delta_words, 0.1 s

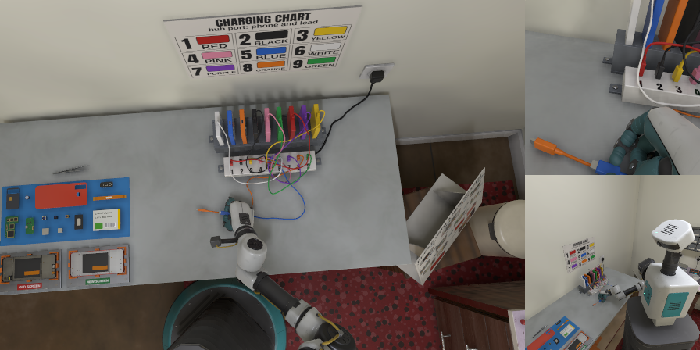R -130 1272 95, -47 88 9, 14 -3 99, 2, tips 18 34 106, 19 57 108, 6 44 67, -10 41 60, -21 41 54. Base. Camera 2091, -1 99 17, 100 1 0

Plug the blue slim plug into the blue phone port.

R down 3 tipaway 0 close 2t500503499i501496498m500500500r500500500l500500500 B500500500
